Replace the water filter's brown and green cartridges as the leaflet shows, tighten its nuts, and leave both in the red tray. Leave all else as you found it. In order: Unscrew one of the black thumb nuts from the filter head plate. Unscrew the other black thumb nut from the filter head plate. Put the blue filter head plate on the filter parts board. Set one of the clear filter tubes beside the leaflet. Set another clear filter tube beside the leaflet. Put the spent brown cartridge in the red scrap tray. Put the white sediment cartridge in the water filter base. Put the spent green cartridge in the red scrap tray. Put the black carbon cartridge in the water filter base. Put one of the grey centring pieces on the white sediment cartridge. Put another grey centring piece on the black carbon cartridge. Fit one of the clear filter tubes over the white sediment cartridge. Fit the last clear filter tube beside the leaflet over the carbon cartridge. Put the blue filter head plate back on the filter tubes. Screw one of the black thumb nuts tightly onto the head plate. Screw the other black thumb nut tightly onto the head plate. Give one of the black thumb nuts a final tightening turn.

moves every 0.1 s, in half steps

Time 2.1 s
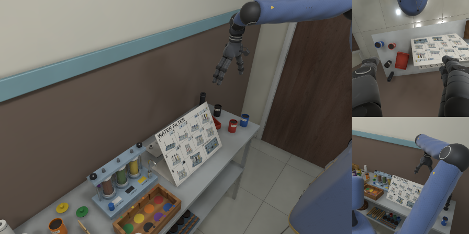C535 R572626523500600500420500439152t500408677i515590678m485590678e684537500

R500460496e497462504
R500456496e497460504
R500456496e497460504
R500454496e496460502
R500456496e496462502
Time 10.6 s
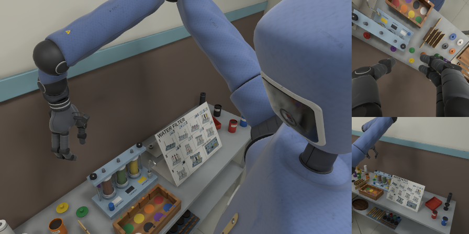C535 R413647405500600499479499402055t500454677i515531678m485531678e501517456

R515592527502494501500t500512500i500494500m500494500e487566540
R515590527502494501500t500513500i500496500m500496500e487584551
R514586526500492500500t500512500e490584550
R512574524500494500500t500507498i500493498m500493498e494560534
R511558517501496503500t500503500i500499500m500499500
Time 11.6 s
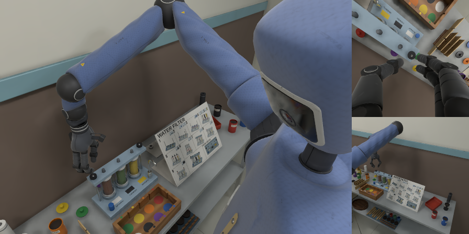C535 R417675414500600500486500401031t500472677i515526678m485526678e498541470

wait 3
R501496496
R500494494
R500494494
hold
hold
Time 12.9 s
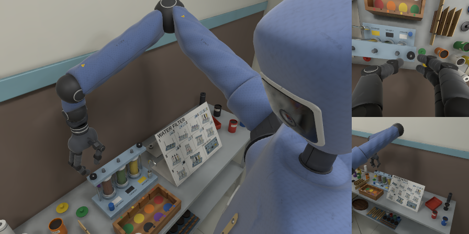C535 R418676413500600500432500426031t500472677i515526678m485526678e497546472

R502506494500594500500e498528510
R502506494500592500500
R502504494500592500500
R502506494500592500500e496528509
R502510494500590500500
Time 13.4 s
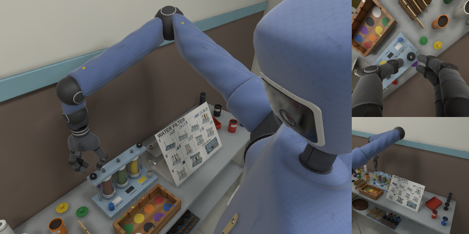C535 R418678412500600500400500506031t500472677i515526678m485526678e497553475

R502520494500570500500t500502499i500498499m500498499
R503538497501542498500t500507498i500494498m500494498
R501544498500518500500t500503499i500498499m500498499e487530500
R500542496t500507498i500494499m500494499
R501528496t500502501i500498501m500498501
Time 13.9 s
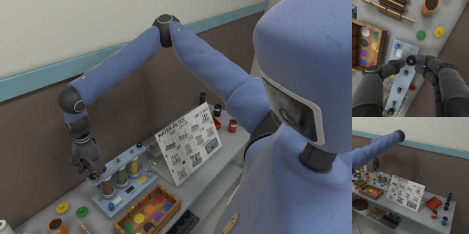C535 R418688412500600500409501541022t500477675i515522677m485522677e495561475

R503514497502500501500i500498501m500498501
R503504497t500498502i500498501m500503501
R501500496500500500500t500506498i500496499m500495499
R501500496t500515494i500488496m500488496
Rt500522490i500483493m500482493
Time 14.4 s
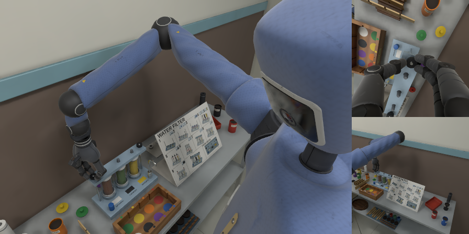C535 R418690412500600500409500542017t500480676i515519677m485520677e494562476

Rt500516493i500487495m500487495
R501496496500478500500t500516493i500487495m500486495
R501496498500440500500t500514494i500489496m500488496e498490495
R503496499500414500500t500513495i500490496m500489496
R501496498500408500500t500514494i500489496e498480493
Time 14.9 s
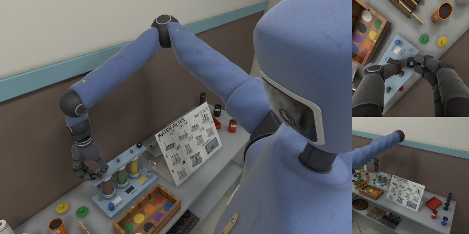C535 R418690413500600500400500504016t500480675i515519677m485520677e494560475

R501496498500406500500t500516493i500487495m500487495
R501496498500404500500t500519491i500485494m500485494e497478490
R501498498500406500500t500520491m500484494
R499496497500406500500t500521491i500484494m500483494e495480490
R499496497499404502500
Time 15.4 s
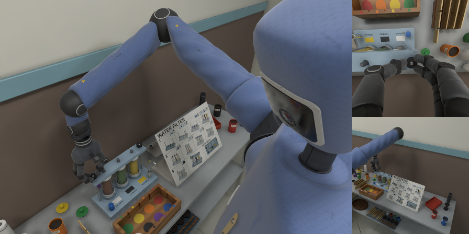C535 R418690413501600500434500425016t500480675i515518677m485519677e493553472

R500496496499402502500e496478488
R500496496502402501500
R498496495502400501500e491476484
R498498495500402500500
R500496496500402500500e495476485
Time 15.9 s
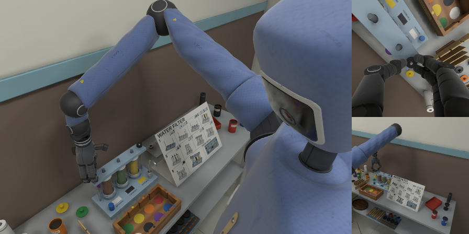C535 R417690413500600501521501402015t500480675i515518677m485518677e491546468

R500496494500402500500
R500498494500402500500e492476482
R500496494500402500500
R501498492500400500500e491478479
R501498492498400499500e491476478
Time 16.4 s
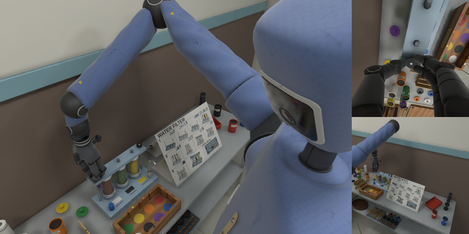C535 R417690413500600500591500459015t500480675i515518677m485518677e489538462

R501496492498402499500e491476478
R503498493500402500500e490478477
R503498493500402500500e490478477
R503496493500402500500e490478475
R503498493500402500500e490478475
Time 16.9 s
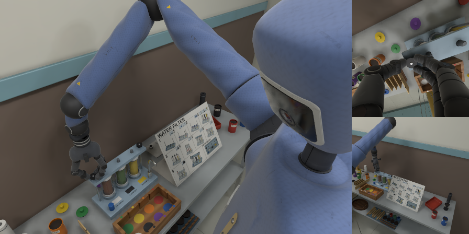C535 R417690413500600500587500549015t500480675i515518677m485518677e487530454

R505498493500402500500e487478472
R505498493500404500500e487478472
R505498493500404500500e492488482
R507498494500404500500e497500497
R506498496500406500500e499506504
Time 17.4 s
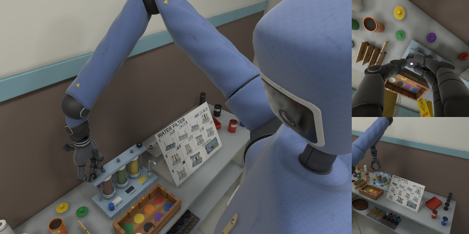C535 R417690412500600500514500599015t500481675i515518677m485519677e485525448

R506498496500406500500e499506504
R506498496500406500500e499506504
R505498498500408500500t500519492i500485495m500484494e499508504
R503498497500430500500t500509497i500493498m500493498e499512508
R503498497500462500500t500499500i500501500m500501500e501518515
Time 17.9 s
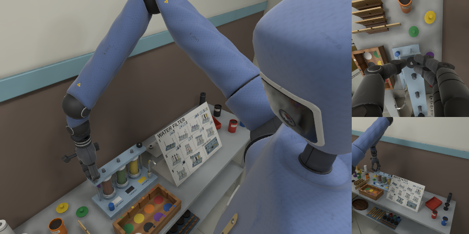C535 R418690412500600500437500578016t500480675i515519677m485519678e486525449

R501498496500486500500t500498500i500501500m500501500
Rt500497500i500502500m500502500
R501498496t500497500i500503500m500503500
hold
hold
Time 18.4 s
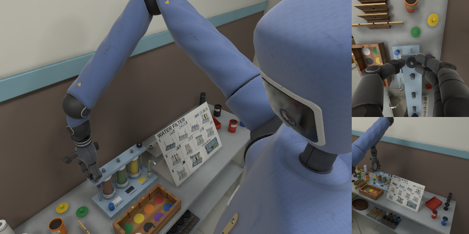C535 R418690412500600500433500574024t500476676i515522678m485523678e486526450

R501498498500528500500
R499498497500568500500e509548544
R499498497500590500500e521598585
R500500500500594500500e527618593
R502500501500594500500
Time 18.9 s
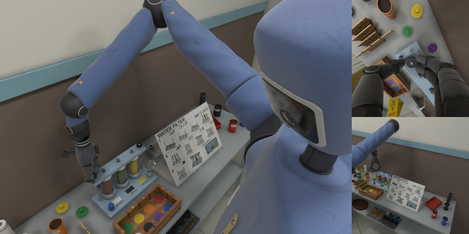C535 R417690412500600500486500599025t500476676i515523678m485524678e491542465

R500498496501594498500t500499500i500501500
R497494492501596498500m500501500
R498496493500596500500t500499500
R501498498502596501500i500501500
R502500501500596500500t500499501i500501500e503530514
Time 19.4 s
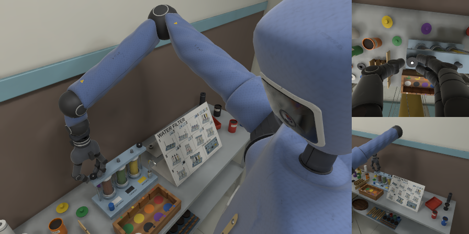C535 R417690412500600500569500572028t500475676i515524678m485525678e492552471

R499498502500596500500
R500498500500596500500i500501500
R499498497500596500500t500499500e502528511
R501498498501598498500
R501496496501596498500
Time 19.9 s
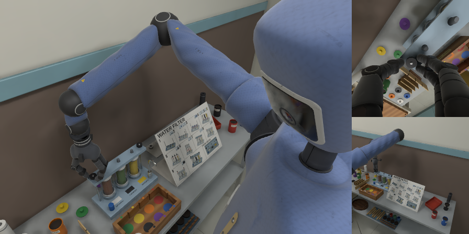C535 R417690413500600499599500488029t500473677i515525678m485525678e494559474

R503498499500590500500e505524510
R503498499502586501500
R503498499502588501500e501506503
R503496499500592500500
R503496497500594500500e505514508
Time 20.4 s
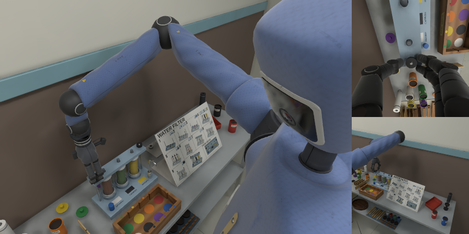C535 R417690413499600500556500417030t500473677i515525678m485525678e495562476

R503498497500596500500
R503498497500596500500
R503498497500596500500e502526507
R503498497500596500500
R501496496500596500500e503522508
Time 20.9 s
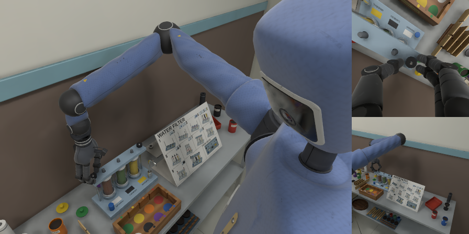C535 R417690413499600500469500405030t500473677i515525678m485525678e495568478

R503498497501596498500
R502496494500596500500t500503500i500497500m500497500e503522508
R502498494500596500500t500505500i500495500m500495500
R502498494500596500500t500505500e500522504
R503498497500596500500t500505500i500495500m500495500
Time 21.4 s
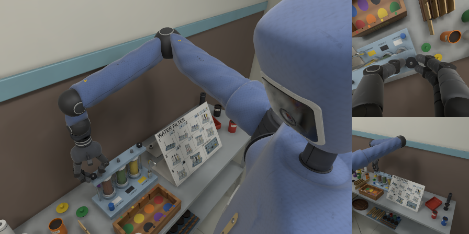C535 R418690413500600500406500467023t500477677i515522678m485522678e496573479

R501496496500598500500t500501500i500499500m500499500e502522505
R502498494500580500500t500504499i500498499m500496499
R501498496500508500500t500508497i500495498m500494498
R501498498500440500500t500511495i500493497m500491496e504490501
R500496500500410500500t500510496
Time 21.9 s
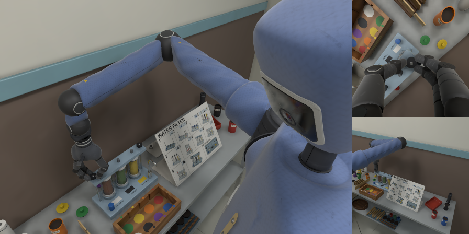C535 R418690413500600500400500496017t500480676i515519677m485520678e496575480

R501496498500406500500t500510496i500492497m500491497e501484498
R501496498500406500500i500492498
R501496498500406500500e498482495
R499496497500406500500
R499496497500406500500
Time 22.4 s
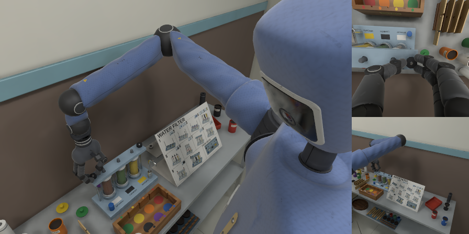C535 R418690413500600500434500425017t500480676i515519677m485520677e495570478

R499496497502406501500e498482495
R499496497501406503500
R500496496500404500500e500480496
R500496496500404500500
R500496496500402500500e497480492
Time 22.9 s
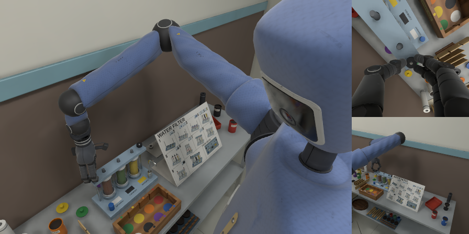C535 R417690413500600500527500404017t500479676i515518677m485519677e495564477

R500496496500402500500
R500496496500402500500
R500496494500404500500e497482492
R500496494499404502500
R500496494499402502500e497476490
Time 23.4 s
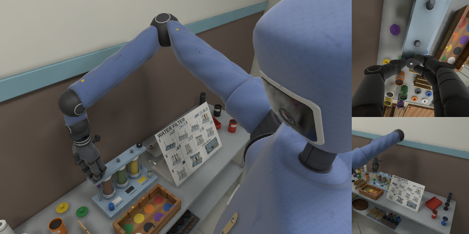C535 R417690413500600500593500463017t500479676i515518677m485519677e494558474

R502496494500402500500
R503496493500404500500
R503496493500402500500e496478488
R503496493499402502500e495474485
R505496493499402502500
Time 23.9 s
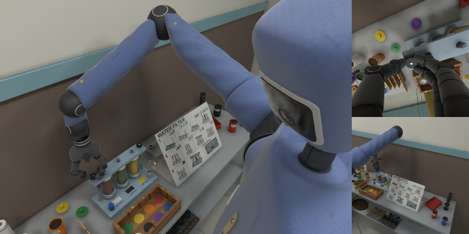C535 R417690412500600500585500552017t500479676i515518677m485519677e492551470

R504496495500402500500
R504496495500404500500
R504496495500402500500e494476483
R504496495500402500500
R506496496500402500500
